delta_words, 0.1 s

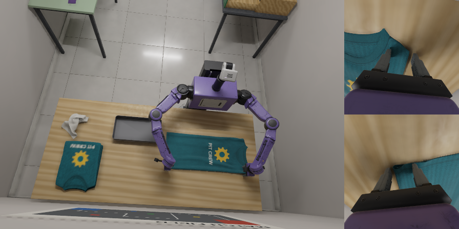R 118 1656 234, 0 100 0, 6 0 100, 56. L 742 1656 198, 0 100 0, -6 0 -100, 56. Base. Camera 2479, 9 92 37, 100 -10 0

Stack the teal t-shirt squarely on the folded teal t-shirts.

R right 1 up 27 ccw 1 L left 2 up 27 away 2 ccw 1 B500500500
